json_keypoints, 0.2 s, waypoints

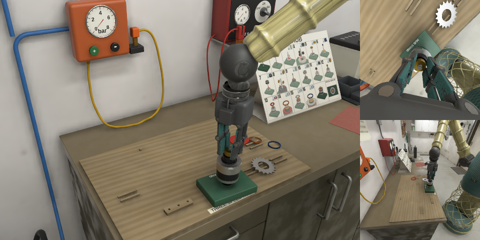R 593 -196 151, 0 0 -100, -100 -8 0, 25. Camera 251 449 654, 53 -68 -51, -78 -62 1
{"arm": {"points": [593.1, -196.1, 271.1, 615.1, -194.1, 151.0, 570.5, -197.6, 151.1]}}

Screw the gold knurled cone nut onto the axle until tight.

{"arm": {"points": [593.3, -196.5, 270.8, 622.9, -193.9, 150.7, 563.0, -198.5, 150.9]}}
